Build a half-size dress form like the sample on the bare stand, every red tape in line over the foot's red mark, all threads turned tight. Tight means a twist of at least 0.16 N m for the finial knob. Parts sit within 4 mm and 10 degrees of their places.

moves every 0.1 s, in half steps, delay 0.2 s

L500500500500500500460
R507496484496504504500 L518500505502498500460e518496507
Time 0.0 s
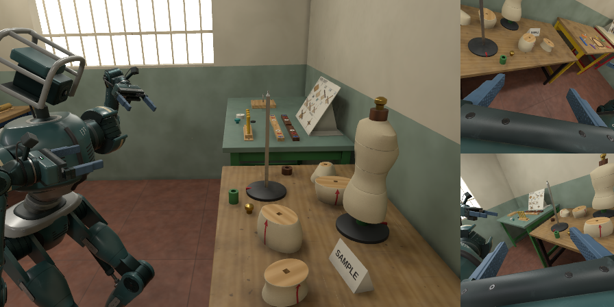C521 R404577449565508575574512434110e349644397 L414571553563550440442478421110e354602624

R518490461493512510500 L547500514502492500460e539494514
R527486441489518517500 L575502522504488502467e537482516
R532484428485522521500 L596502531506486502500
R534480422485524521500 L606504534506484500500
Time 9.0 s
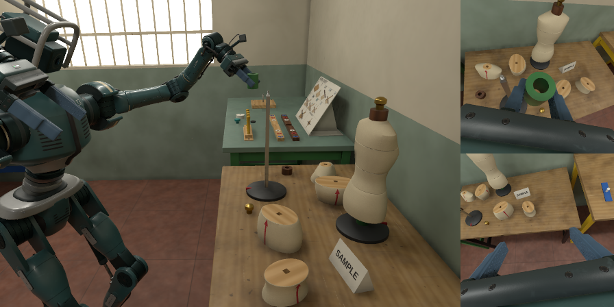C521 R429537385570571506509500400110e350561373 L521545539568564465455500411038e442561594

L531500526
L546500538
L554500545
L550502541
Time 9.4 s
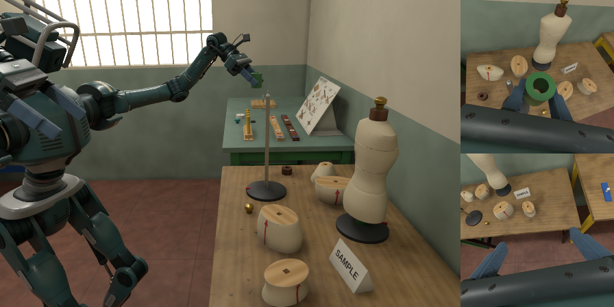C521 R429537385570571506509500400110e350561373 L527545544568564465455499411038e443560593

L538506532
L523512521
L513516509
L504512504
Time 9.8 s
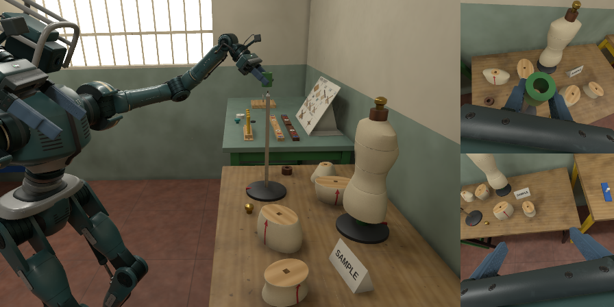C521 R429537385570571506509500400110e350561373 L536547551568564465455499411038e444559591

hold
L500500500500500502500
L500500500
hold
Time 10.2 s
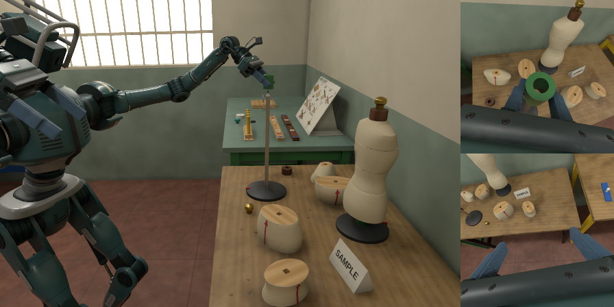C521 R429537385570571506509500400110e350561373 L536548552568564465455499411038e444560591

hold
L500504500
L500510502
L500512502
L500510500
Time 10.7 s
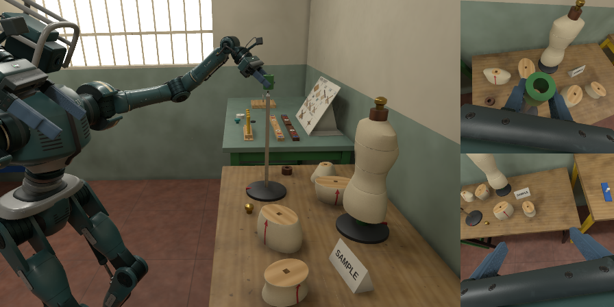C521 R429537385570571506509500400110e350561373 L536549552568565465455499411038e444560591

L500510500
L500510500
L498510500
L498510498
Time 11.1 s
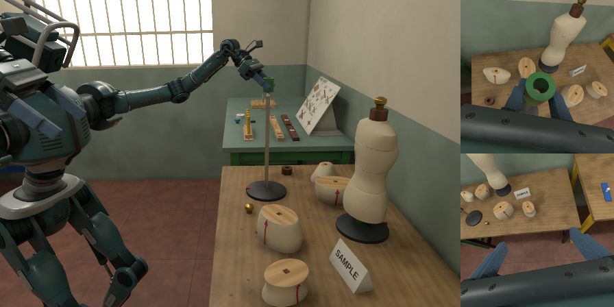C521 R429537385570571506509500400110e350561373 L536552552568564465455499411038e443561592

L500512500
L500512500
L500510500
L500510500
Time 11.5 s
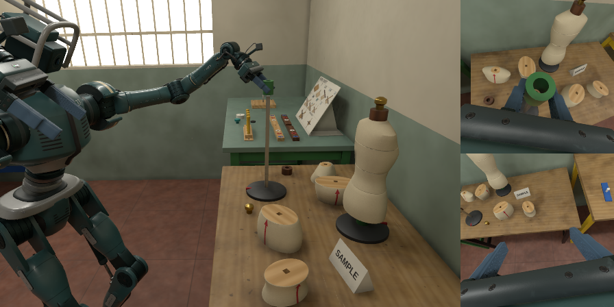C521 R429537385570571506509500400110e350561373 L536554552568564465455499411038e443563593

L500510500
L500510500
hold
L500502500
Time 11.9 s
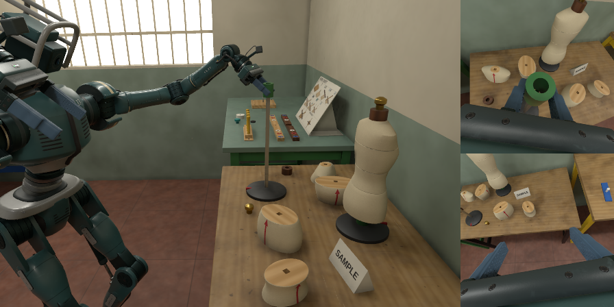C521 R429537385570571506509500400110e350561373 L536556552568564465455499411038e442564594

hold
hold
L500528500
L500558500
L498578502
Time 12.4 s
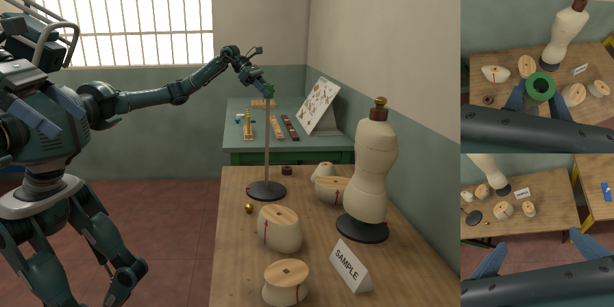C521 R429537385570571506509500400110e350561373 L536559551568565465455499411038e441565595

L498586502
L498590500
L498590500
L498590500500502500500
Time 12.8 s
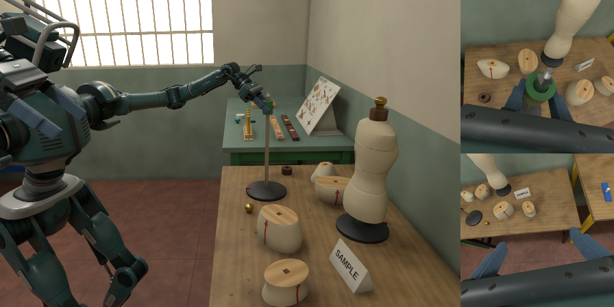C521 R429537385570571506509500400110e350561373 L536580552568564465455500411038e437571601

L498590500
L498592500
L496590500
L496590500
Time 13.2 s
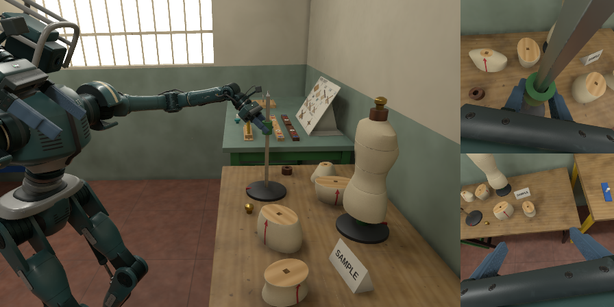C521 R429537385570571506509500400110e350561373 L536597552568564465455500411038e434576604

L496592500
L496594500
L494594500
L496592500e500520494
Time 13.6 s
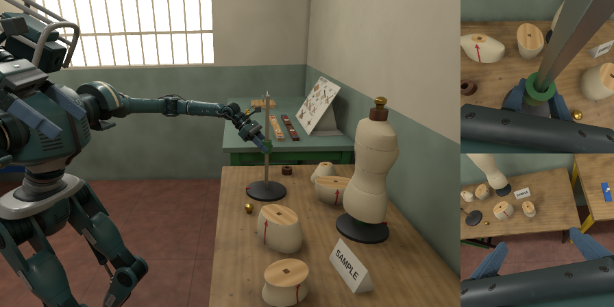C521 R429537385570571506509500400110e350561373 L536617551568564465455500411038e432581604

L496592500
L496590500
L496590500
L496578500
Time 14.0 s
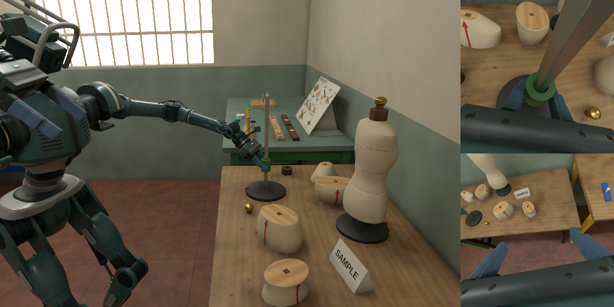C521 R429537385570571506509500400110e351561373 L536636552568564465455500411038e432587601

L496562500
L496544500
L496528500
L498514500
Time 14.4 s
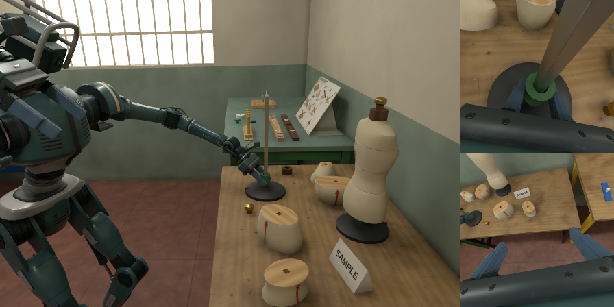C521 R429537385570571506509500400110e351561373 L536650552568564465455500411038e433593598

L496512500500502502500
hold
hold
L500502500500500500500
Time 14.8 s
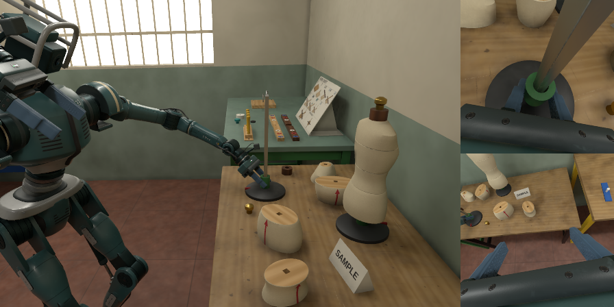C521 R428537385570571506509500400110e350561373 L536650552569563465454500411038e433593598

hold
hold
hold
L500500500
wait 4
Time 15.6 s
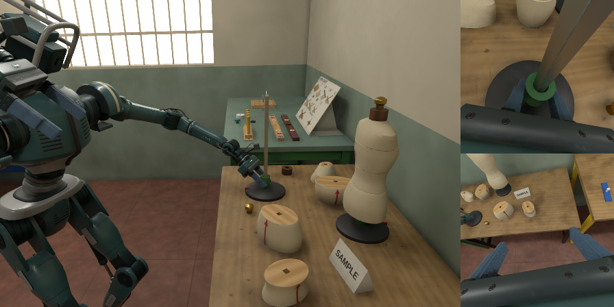C521 R429537385570571506509500400110e351561373 L536650552569563465454500411038e433593598

hold
hold
hold
hold
L500500500500500500528
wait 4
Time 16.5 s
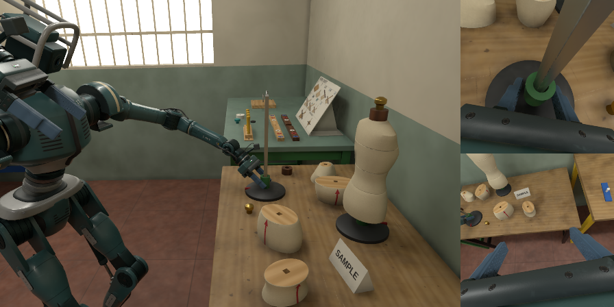C521 R429537385570571506509500400110e351561373 L536650552569563465454500411060e433593598

hold
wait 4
L490494505500500502500
L471482516
L455464518500500502500
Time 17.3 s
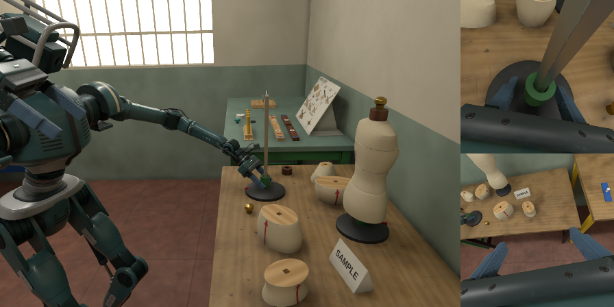C521 R429537385570571506509500400110e351561373 L536650552568564465454499411066e432592599

L446442511502502504500
L448426493504504508500
L451416475507506512500
L456410462507508514500
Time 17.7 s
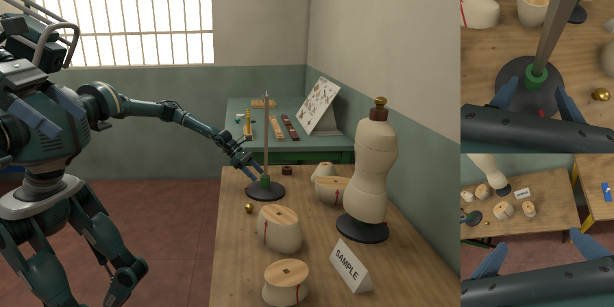C521 R429537385570571506509500400110e351561373 L523636553565568465453500412066e426583609

L458408456509508514500
L458406454509508514500
L456408456509508514500
L456408458509508514500
